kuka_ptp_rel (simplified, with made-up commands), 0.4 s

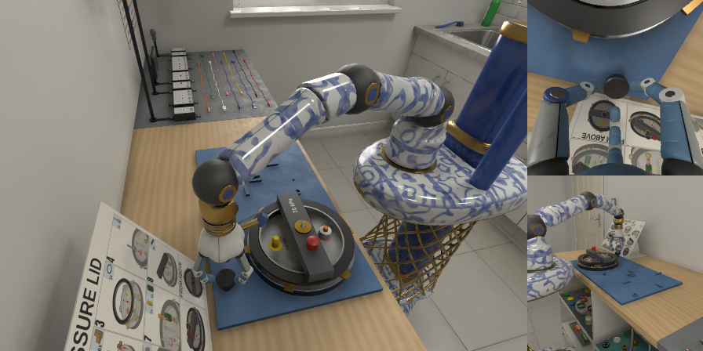R joints -17 64 10 47 -9 70 -51, 653 228 72, 0 1 -100, 24 97 1, 49, tips 0 -33 147, 28 17 147, -28 16 147. Torso joints 526. Base. Camera 674 587 639, -20 -74 -64, -97 25 3

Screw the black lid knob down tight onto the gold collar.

PTP_REL {A1 -0.14, A2 1.41, A3 -0.11, A4 0.14, A5 -0.11, A6 -1.54, A7 0.14}
GRIP(49.7)
